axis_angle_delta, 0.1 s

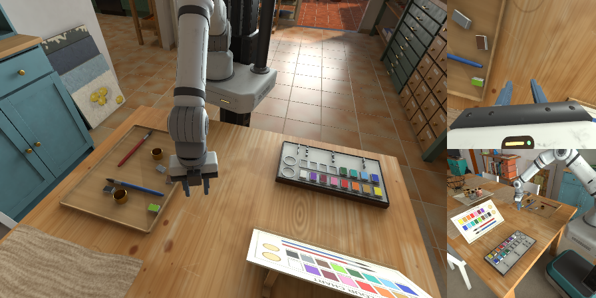R 592 276 67, 0 1 -100, -63 78 0, 38. Camera 866 519 574, -62 -36 -70, -52 86 1

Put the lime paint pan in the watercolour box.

position: 3.6 -4.1 0.0; rotation: 0.01 -0.01 -1.00 6.5
